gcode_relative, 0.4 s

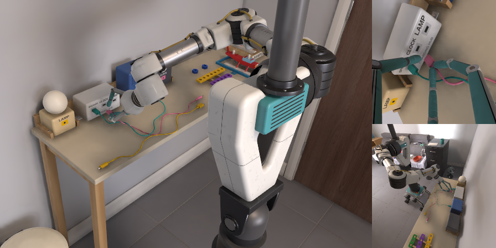R 653 -47 39, 72 2 -69, -69 -2 -72, 20, tips 0 -36 200, 7 2 199, -6 0 199. Base. Camera -318 578 831, 56 -59 -58, -68 -73 8

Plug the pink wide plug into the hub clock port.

G91 G1 X2.7 Y-8.7 Z8.5 A-0.1 B0.1 C3.7 S20.6
